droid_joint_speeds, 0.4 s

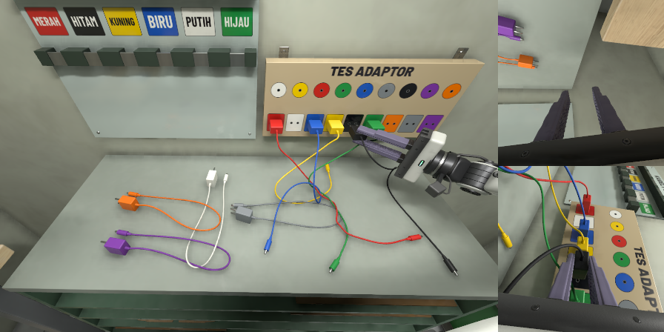R joints 8 85 -39 81 30 50 138, 537 -454 159, 82 57 0, 0 0 100, 23. L joints 83 90 -73 132 -116 66 -130, 484 370 214, 70 2 -71, -3 100 0, 40. Torso joints 377. Base. Head -16 43. Camera 150 -23 502, 70 -20 -68, -28 -96 0

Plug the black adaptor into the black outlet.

[0.21, -0.17, 0.00, -0.18, -0.32, -0.03, 0.23, 1.00, 0.00, 0.00, 0.00, 0.00, 0.00, 0.00, 0.00, 0.68, 0.000, 0.000, 0.000, 0.000, 0.00, 0.00]
